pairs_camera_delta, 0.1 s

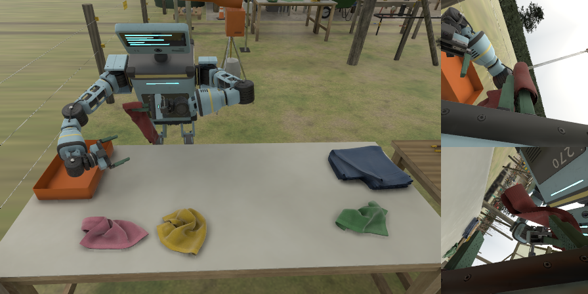R -462 6 1292, 76 -37 54, -50 -86 11, 110. L -386 -175 1250, -98 7 -16, -5 -99 -9, 5. Base. Camera 931, 1 -81 -58

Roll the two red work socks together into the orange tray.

R: position x=+2 y=+0 z=+1 rotation rx=+6.6 ry=-3.4 rz=+4.9 | L: position x=+0 y=+0 z=+0 rotation rx=+0.1 ry=+0.0 rz=+0.1 grip=-3 | base forward=+0 left=+0 turn_left=+0.0
